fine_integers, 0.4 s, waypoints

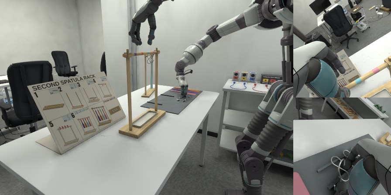R 501 -256 9, -1 0 -100, -23 97 0, 22, tips 24 29 134, 25 88 135, 9 54 93. L 669 270 433, -2 0 -100, -97 25 2, 38, tips 21 -29 153, 29 -87 154, 6 -87 154. Base. Camera 420 1089 420, 27 -91 -30, -96 -28 -1
50100,-25650,890,3671,-31085,1,2181,2434,2874,13370,2510,8770,13541,874,5420,9288,66944,26999,43284,19194,-24672,-177,3812,2076,-2855,15312,2939,-8699,15428,592,-8715,15437,0,0,0

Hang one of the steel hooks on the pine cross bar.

50103,-25654,1327,3669,-31083,-17,2216,2460,2869,13294,2530,8702,13526,872,5424,9283,66951,26985,43277,19192,-24672,-179,3888,2092,-2890,15316,2939,-8691,15430,596,-8724,15433,7,12,0
